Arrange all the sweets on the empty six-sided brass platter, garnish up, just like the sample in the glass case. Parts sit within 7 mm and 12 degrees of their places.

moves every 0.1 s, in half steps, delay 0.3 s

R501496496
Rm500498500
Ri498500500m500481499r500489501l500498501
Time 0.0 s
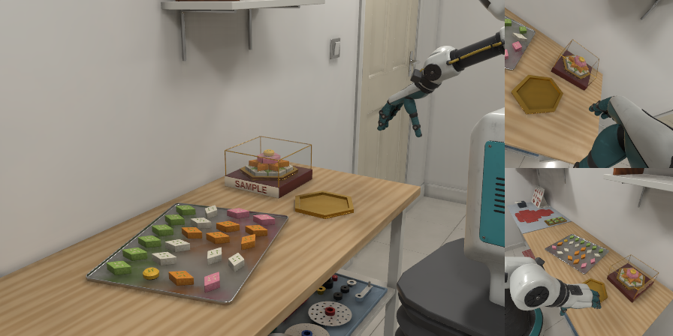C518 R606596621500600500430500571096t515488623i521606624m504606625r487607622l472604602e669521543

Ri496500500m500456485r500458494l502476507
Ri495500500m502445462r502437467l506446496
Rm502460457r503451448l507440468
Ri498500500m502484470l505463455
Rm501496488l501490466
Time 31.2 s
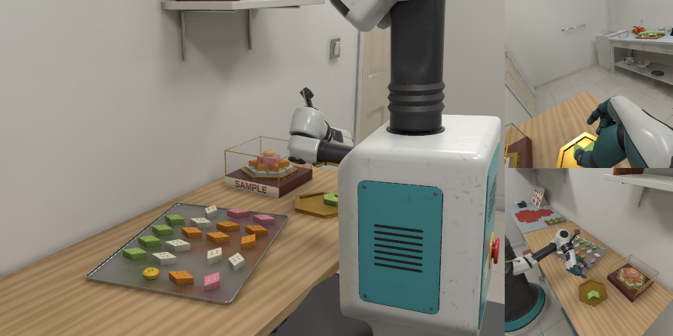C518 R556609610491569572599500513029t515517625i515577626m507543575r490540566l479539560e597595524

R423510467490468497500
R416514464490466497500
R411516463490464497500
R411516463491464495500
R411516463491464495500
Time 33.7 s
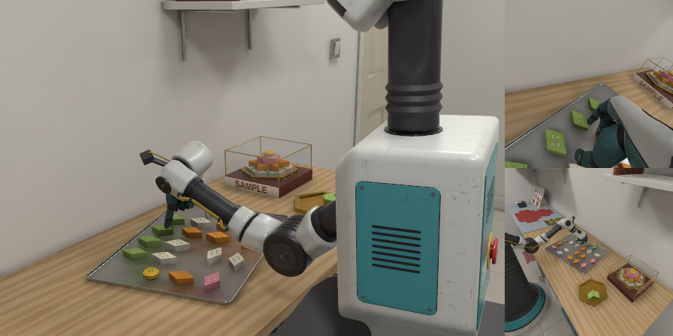C518 R443638561472596496485500599029t515517625i515577626m507543575r490540566l479539560e519617488

hold
R503498497
R504498498500500500500
R501500498
R501512498
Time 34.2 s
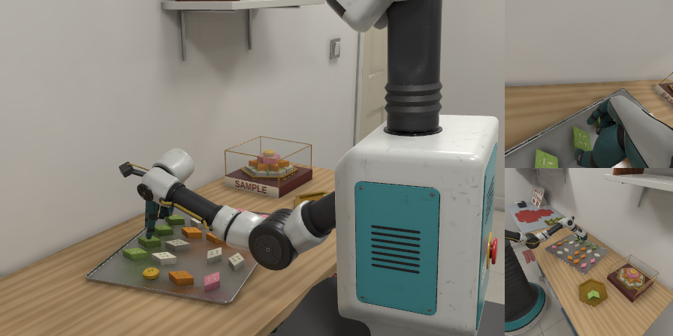C518 R437641558475597494477500597029t515517625i515577626m507543575r490540566l479539560e516615487

R500528497
R503530497
R503522497t500505500i500493500
R501512498
Rt500505500i500493500
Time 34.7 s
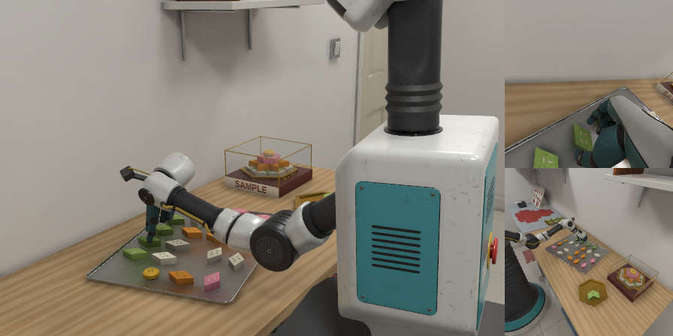C518 R437645559475597494477500597029t515517625i515577626m507543575r490540566l479539560e516616487

Rt500505500i500493500
Rt500504500i500493500
Rt500501500
Rt500504499i501494498m500500499l500500499
Rt500507499i501493498m500500497r500500497l500500497
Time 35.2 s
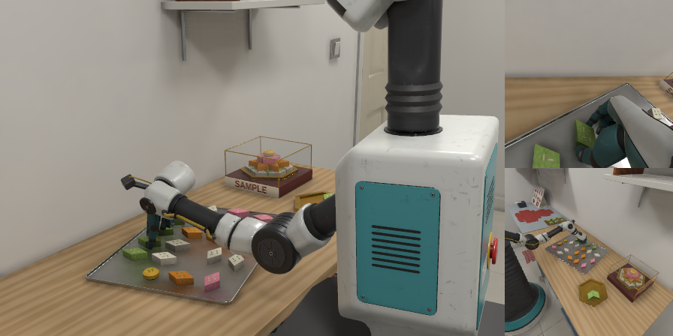C518 R437648559475597494477500597018t515523625i515568626m507543575r490540566l479539560e517616487

R501488496t501510498i501492498
R501478496m500500497r500500497l500500497
R500464497t501508498m500500497r500500497l500500498
R504456501m500500497l500501498
R530462514500506500500
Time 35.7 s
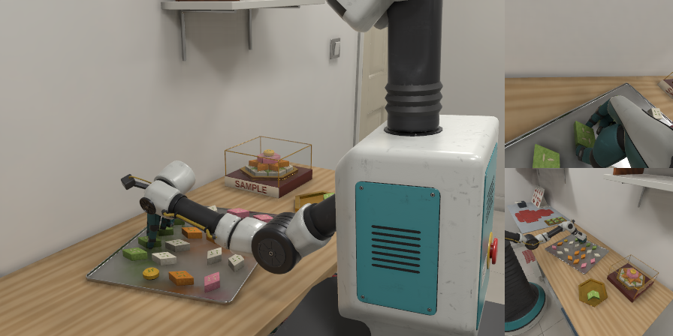C518 R438646558475597494477500597017t515523625i515567626m507544571r491540563l479539557e517616487

R558474530500512500500m500500497r499501498l500501498
R581484544500516500500
R592486553500518500500
R596490556500520500500
R599490556501522498500
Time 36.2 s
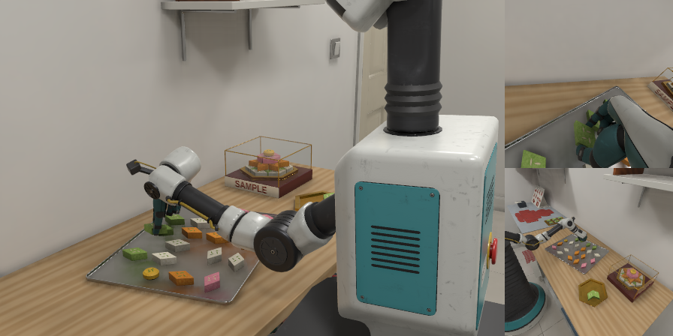C518 R446639563474597496483500599017t515523624i515566626m507544567r490541560l478541554e522618491

R596492554501522498500
R597492555500522500500
R597494555500520500500
R597494555500520500500
R597494555500520500500
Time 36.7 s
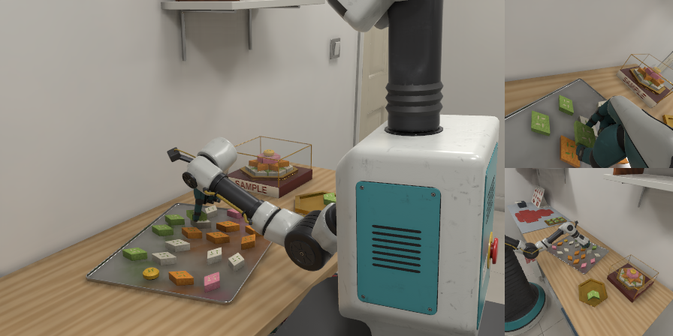C518 R471638579474597501502500600017t515523624i515566626m507544567r490541559l478541554e539622502

R597494555501522498500
R597496555501522498500
R599498556500520500500
R599498556500520500500
R597498555501522498500
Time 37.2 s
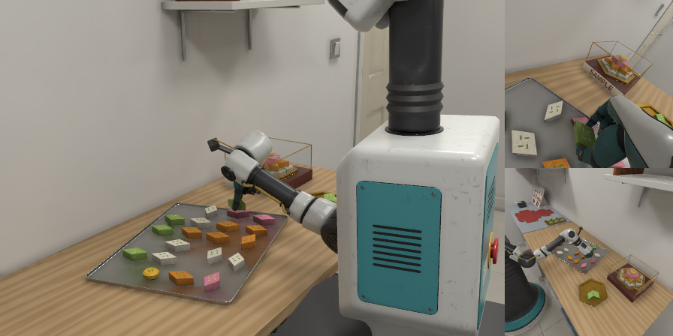C518 R499638596475597507523499597017t515523624i515566626m507544567r490541559l478541554e558619513

R596498554501522498500
R597500555500522500500
R599500556500520500500
R597502555500520500500
R588502550501520498500
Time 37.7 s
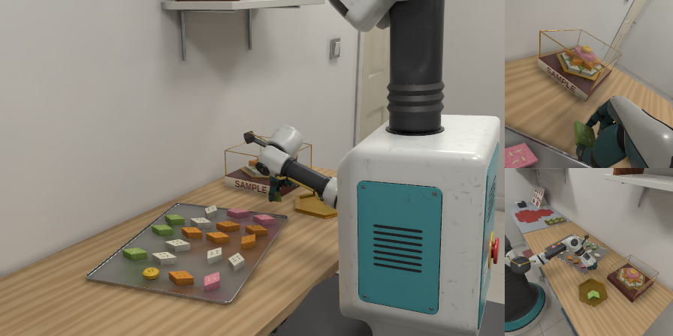C518 R523638611477597511540499592017t515523624i515566626m507544567r490541559l478541554e575611520

R579504542501518498500
R563504534501514498500
R546506523501510498500
R525504510
R510498500502502501500
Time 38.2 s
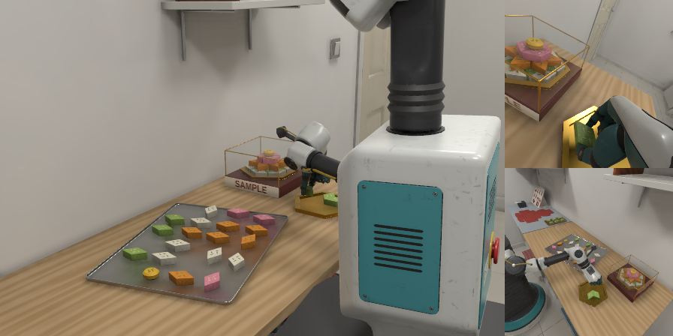C518 R546640625479597514555500583017t515523624i515566626m507544567r490541559l478541554e580604524

hold
R501494496
hold
hold
R498508499501500498500
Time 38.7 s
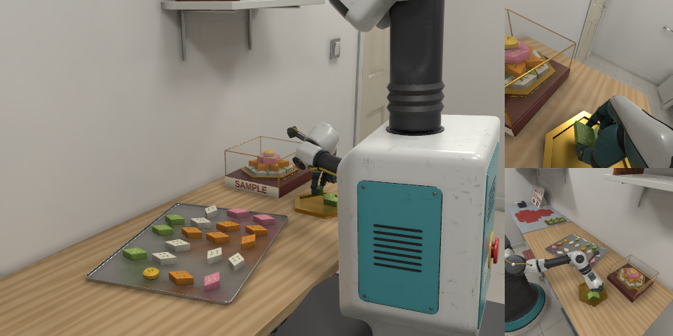C518 R551642628479597515558499582017t515523624i515566626m507544567r490541559l478541554e580603525

R498520499503500497500
R498524496
R501520496
R504512495
R504504495t500506500i501494499r500501500
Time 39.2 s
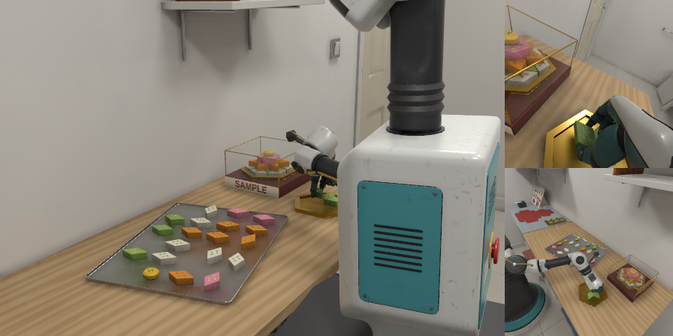C518 R550646628481597516558498582017t515523624i515566626m507544567r490541559l478541554e578605524

Rt500502500i500498500
R501494496t500499500i500501500r500499500
Rt500497500i500503500r500499500
Rt500495500i500505500
Rt500495499i500507499m500500502r500500502l500499502
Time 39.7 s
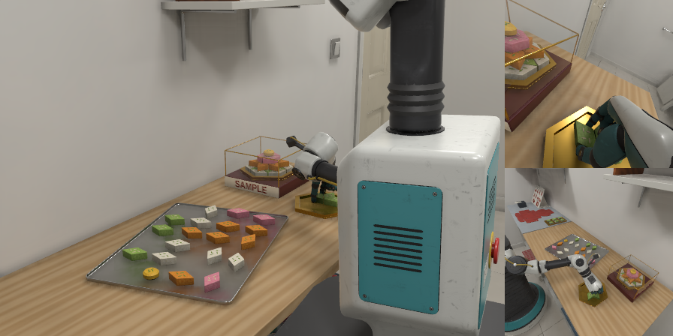C518 R551648628480597516558498582019t515522625i515568626m507544567r490541559l478541553e578606523

Rt500500499i500505499m500501504r500500504l500499504
Rt500502500i500502500m499500506
Rm499500505r500501503l501499504
Ri500499500r500500502
R502494494m500500502r500500502
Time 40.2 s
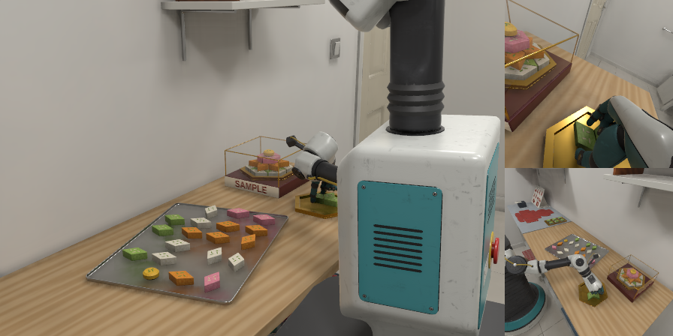C518 R551648628480597516558498582025t515519624i515575626m506544572r490540563l478540557e578606523

Rr500500502
Rr500500501
hold
hold
R501486496
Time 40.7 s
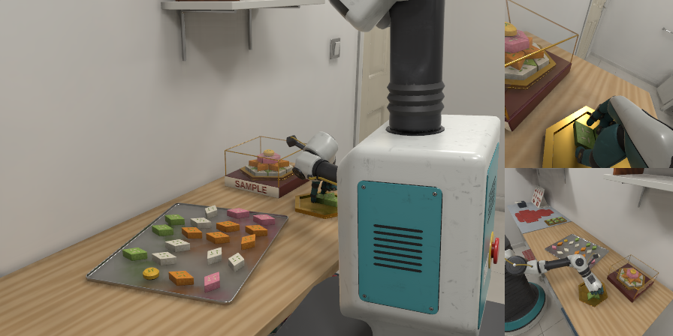C518 R551648627480597516558498582024t515520624i515574625m506543574r490541566l479539559e578606523

R501474496
R501462496
R497458495500498500500t500497500i500503500
R472464484500492500500
R443476471500488500500
R418486458500484500500
R406488450499480502500
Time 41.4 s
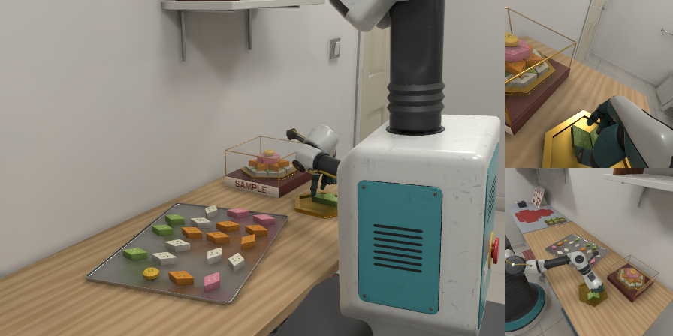C518 R550641627480597516557498582026t515519624i515576625m506544574r490541566l479539559e581604524

R400490448499478502500
R399492450500478500500
R397494448500478500500
R399494450499478502500
R400494451499478502500
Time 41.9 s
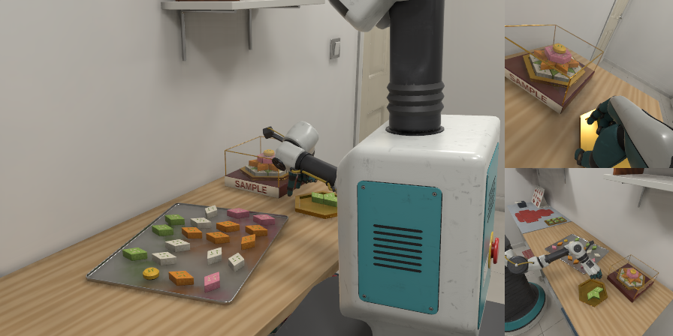C518 R527638616478597512542498591028t515517624i515577625m506544574r490541566l479539559e571611521

R399494450500478500500
R400496448500480500500
R399498447499480502500
R402498449500478503500
R400498451502478501500
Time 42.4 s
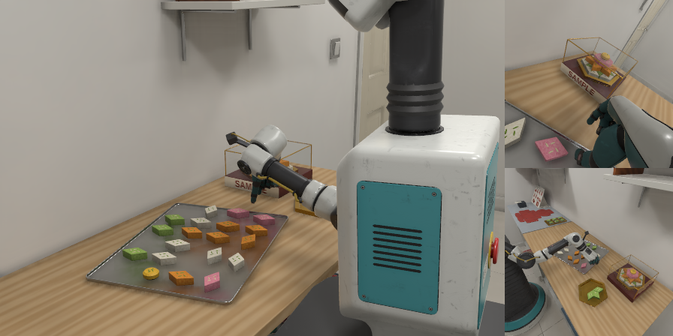C518 R499637603476597507524499597028t515517624i515577625m506544574r490541566l479539559e552616514

R400498451500478500500
R397500448500478500500
R399500450499480502500
R402502449499480502500
R409502453500480500500
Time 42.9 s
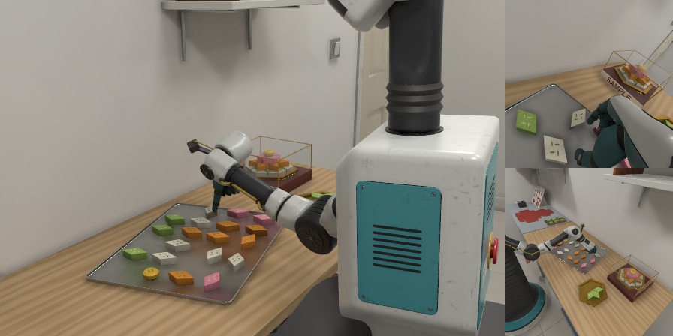C518 R472638589474597502504499600028t515517624i515577625m506544574r490541566l479539559e533616505

R418504458502482501500
R434504466502486501500
R452506473499490502500
R476502485
hold
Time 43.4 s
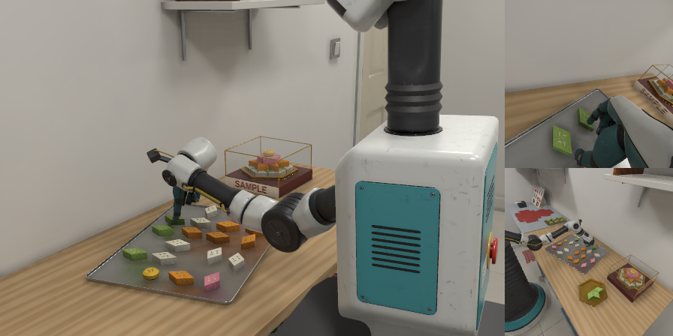C518 R446640577474597496485500599028t515517624i515577625m506544574r490541566l479539559e519610498

hold
R501496496
hold
R501504496
R503520497503498500500
R503530497
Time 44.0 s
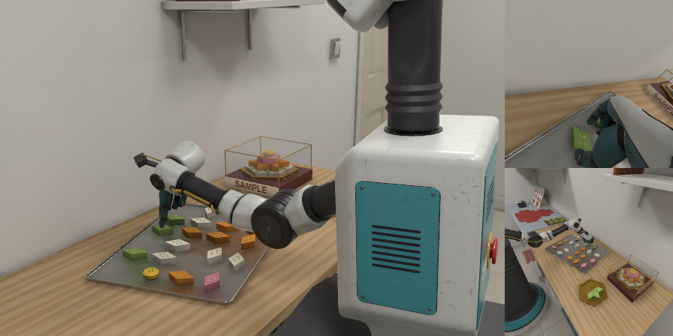C518 R443641575474596495483500599028t515517624i515577625m506544574r490541566l479539559e517608497

R501528496
R500516497t500506500i500495500
R503508497
Ri500495500
Rt500504500i500495500
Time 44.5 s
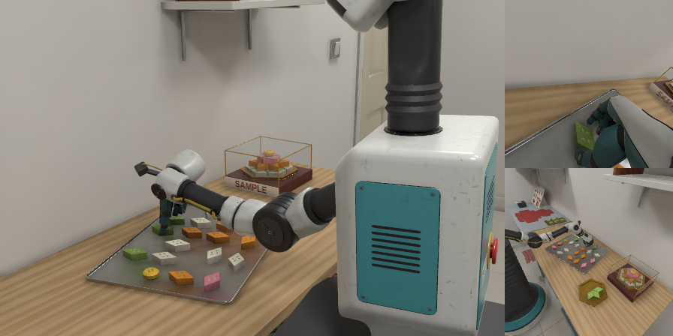C518 R443647575474597496482499598028t515517624i515577625m506544574r490541566l479539559e518610496

Rt500504500i500494500
R500496497t500504500i500494500
Rt500501499i500497499
Rt501506498i501494498m500500498r500500499l500501499
R501492496m500500497r500500497l501500497
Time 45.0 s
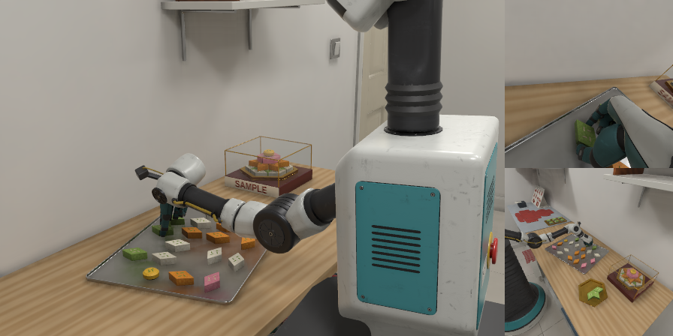C518 R443648575474597496482499598018t515524625i515570626m506544574r490541566l479539559e518610496

R503482497m500500497l501500497
R501470498t500506499m500500497r500500497l501500497
R501458498m500500497r500500497
R516456503m500500497l500501498
R541466516500498500500
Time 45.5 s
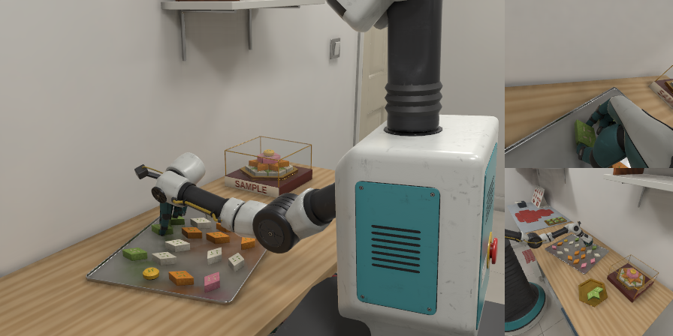C518 R443646575474597496482499598017t515525624i516569625m506544571r490540563l479539557e518610496

R569480529500494500500m500500498r500501498l500501499
R587486536500492500500
R596488538500492500500
R597488539500494500500
R596490541500494500500
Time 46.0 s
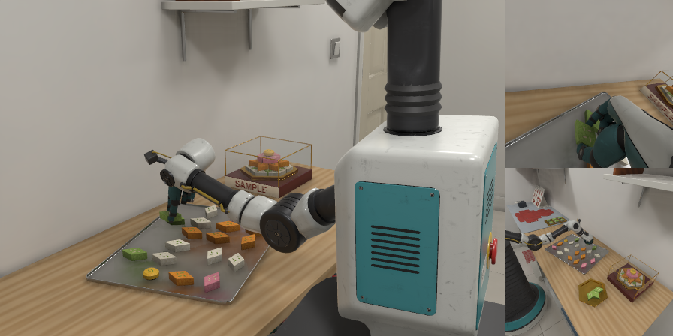C518 R453639580474597496480499598017t515525624i516569625m506544567r490541560l479540554e527614502

R596492541500492500500
R597492539500492500500
R599494541500492500500
R599494541500492500500
R599496541500492500500
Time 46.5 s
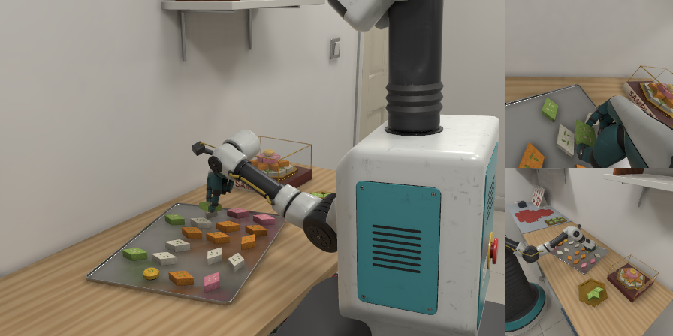C518 R481637592475597494473499596017t515525624i516569625m506544567r490541559l479540554e551617513

R597496539500494500500
R599496541500494500500
R599498541500492500500
R597500539500492500500
R597500539500494500500
